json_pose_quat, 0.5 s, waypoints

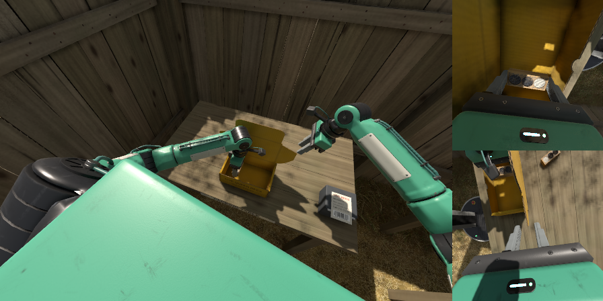R 623 -11 1034, -5 37 -93, 99 16 1, 30. L 514 203 865, -1 -1 -100, -99 -14 1, 81. Base. Camera 120 38 1568, 51 30 -80, 50 -86 0
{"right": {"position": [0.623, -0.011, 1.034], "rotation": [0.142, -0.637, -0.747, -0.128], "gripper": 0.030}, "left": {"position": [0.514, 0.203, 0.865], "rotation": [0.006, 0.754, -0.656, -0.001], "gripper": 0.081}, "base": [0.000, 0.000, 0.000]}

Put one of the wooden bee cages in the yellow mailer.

{"right": {"position": [0.623, -0.011, 1.033]}, "left": {"position": [0.513, 0.204, 0.818], "rotation": [0.007, 0.755, -0.656, -0.002], "gripper": 0.075}}
